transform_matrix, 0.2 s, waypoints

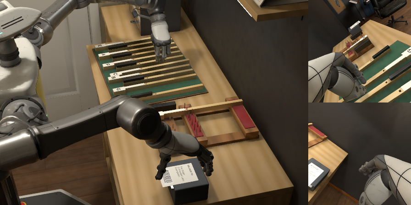R 472 -513 287, 0 0 -100, 100 0 0, 104, tips 9 -10 133, 25 112 135, 7 113 135, -11 113 131. L 599 263 112, 0 0 -100, -6 100 0, 3, tips 17 -41 134, 26 -60 136, 7 -60 135, -11 -44 71. Base. Camera 228 -1284 1152, 17 76 -63, 97 -23 -1
right matrix: 0.000 1.000 -0.003 0.472 1.000 0.000 0.003 -0.513 0.003 -0.003 -1.000 0.287; gripper: 0.104; thumb: 0.009 -0.010 0.133; index: 0.025 0.112 0.135; middle: 0.007 0.113 0.135; ring: -0.011 0.113 0.131
left matrix: -0.998 -0.064 0.002 0.599 -0.064 0.998 -0.005 0.263 -0.002 -0.005 -1.000 0.112; gripper: 0.003; thumb: 0.017 -0.041 0.134; index: 0.026 -0.060 0.136; middle: 0.007 -0.060 0.135; ring: -0.011 -0.044 0.071
base: 0.000 0.000 0.000

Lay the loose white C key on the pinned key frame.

right matrix: 0.000 1.000 -0.001 0.471 1.000 0.000 0.002 -0.512 0.002 -0.001 -1.000 0.287
left matrix: -0.997 -0.082 0.001 0.591 -0.082 0.997 -0.004 0.292 -0.001 -0.004 -1.000 0.091; gripper: 0.017; thumb: 0.015 -0.034 0.135; index: 0.026 -0.067 0.136; middle: 0.007 -0.067 0.135; ring: -0.011 -0.044 0.072
